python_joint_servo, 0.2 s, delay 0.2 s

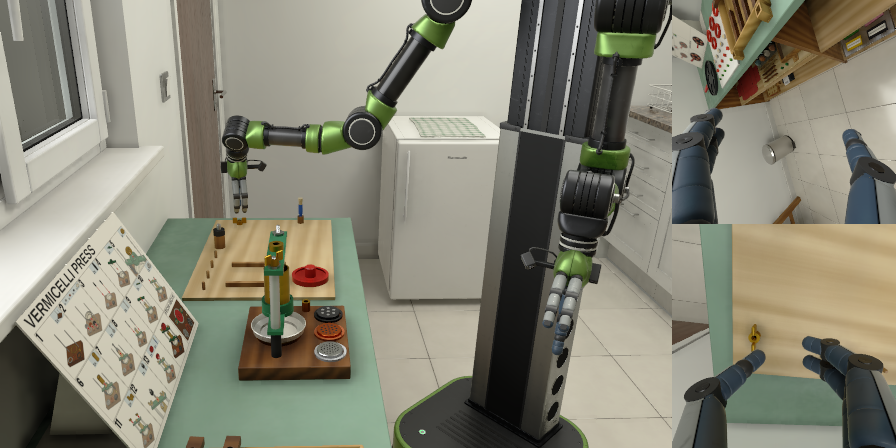R joints 49 24 67 -35 -78 -109, 406 -674 88, 2 5 -100, 45 89 6, 40, tips 0 -29 146, 12 28 147, -12 28 146. L joints 20 -10 120 0 -104 0, 473 364 168, 67 24 -70, -66 -24 -71, 126, tips 0 75 145, 12 -74 147, -12 -74 147. Torso joints 728. Base. Camera 1292 731 683, -62 -69 -37, -74 67 1
right.servo_j([0.851, 0.427, 1.172, -0.603, -1.368, -1.904])
right.gripper.move(0.040)
right.move_thumb(0.000, -0.029, 0.146)
right.move_index(0.012, 0.028, 0.147)
right.move_middle(-0.012, 0.028, 0.146)
left.servo_j([0.353, -0.174, 2.093, -0.001, -1.822, -0.008])
left.gripper.move(0.126)
left.move_thumb(0.000, 0.075, 0.145)
left.move_index(0.012, -0.074, 0.147)
left.move_middle(-0.012, -0.074, 0.147)
torso.move(0.728)
base.move(0.000, 0.000, 0.000)

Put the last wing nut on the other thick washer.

right.servo_j([0.929, 0.503, 0.963, -0.627, -1.241, -1.843])
right.gripper.move(0.041)
right.move_thumb(0.000, -0.030, 0.145)
right.move_middle(-0.012, 0.028, 0.147)
left.servo_j([0.354, -0.173, 2.091, -0.001, -1.822, -0.008])
